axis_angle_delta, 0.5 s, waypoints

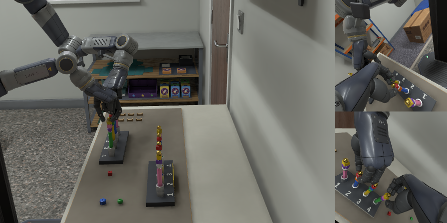R 411 -82 936, -1 0 -100, 100 9 -1, 18, tips 14 31 125, 24 64 125, 6 62 125, -10 41 60, -22 40 54. L 411 29 937, 0 0 -100, 40 91 0, 16, tips 15 -31 124, 24 -62 126, 5 -61 125, -10 -42 57, -22 -42 52. Base. Camera 631 -1270 1462, -1 92 -39, 100 0 -3

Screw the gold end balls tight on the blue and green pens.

right position: 0.1 0.0 0.1; rotation: 0.01 -0.01 1.00 52.1; gripper: 1.8; thumb: 0.2 0.0 0.0; index: 0.0 -0.1 0.0; middle: 0.0 0.0 0.0; ring: 0.0 0.0 0.5; little: 0.1 -0.1 0.4
left position: 0.1 0.0 0.1; rotation: 0.00 -0.01 1.00 52.3; gripper: 1.8; thumb: 0.0 0.1 0.0; index: 0.0 0.0 0.0; middle: 0.1 -0.1 0.0; ring: 0.0 0.2 0.7; little: 0.2 0.4 0.6
base: 0.0 0.0 0.0
